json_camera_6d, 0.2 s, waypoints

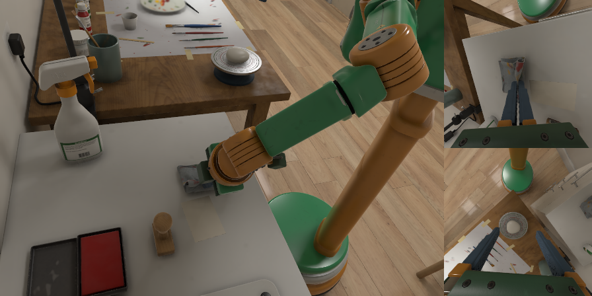R 115 -372 776, -11 70 71, -47 59 -66, 80. L -29 65 648, -28 26 93, 23 95 -20, 3. Camera 1291, 11 -70 -71
{"right": {"position": [0.115, -0.372, 0.776], "rotation": [0.878, 0.403, -0.260, -0.466, 0.591, -0.659], "gripper": 0.080}, "left": {"position": [-0.029, 0.065, 0.648], "rotation": [0.934, -0.153, 0.322, 0.225, 0.953, -0.202], "gripper": 0.003}}

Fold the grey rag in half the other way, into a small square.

{"right": {"position": [0.115, -0.372, 0.775], "rotation": [0.878, 0.403, -0.259, -0.466, 0.592, -0.658], "gripper": 0.080}, "left": {"position": [-0.028, 0.064, 0.646], "rotation": [0.935, -0.154, 0.321, 0.226, 0.953, -0.201], "gripper": 0.000}}
